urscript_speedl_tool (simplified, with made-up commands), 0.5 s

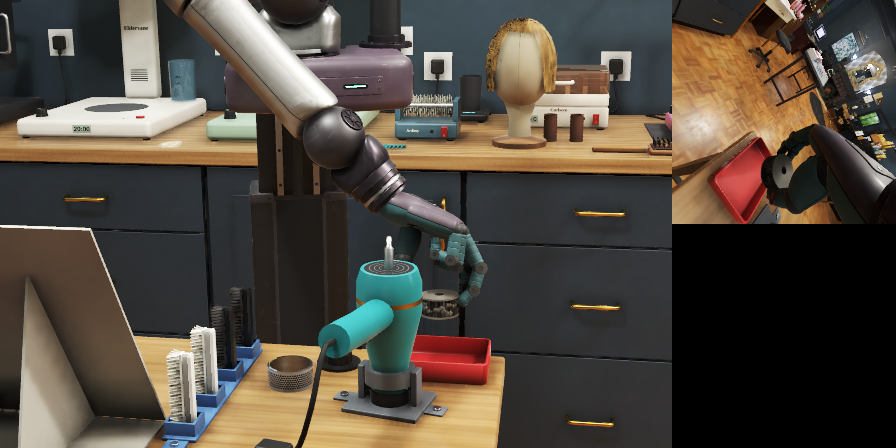R 122 402 1188, 8 94 -32, 100 -6 8, 42, tips 15 15 125, 24 72 126, 6 72 125, -10 43 56, -22 41 51. Base. Camera 497, 0 25 97, 100 2 0

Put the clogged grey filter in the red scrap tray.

speedl(in_tool([0.036, -0.007, 0.108, 0.00, 0.00, 0.00]), a=5)
rq_move(185)
set_thumb([-0.004, -0.001, -0.002])
set_index([0.000, 0.000, 0.000])
set_middle([0.000, 0.000, 0.000])
set_ring([0.000, 0.000, 0.000])
set_little([0.000, 0.000, 0.000])
set_base([0.000, 0.000, 0.000])
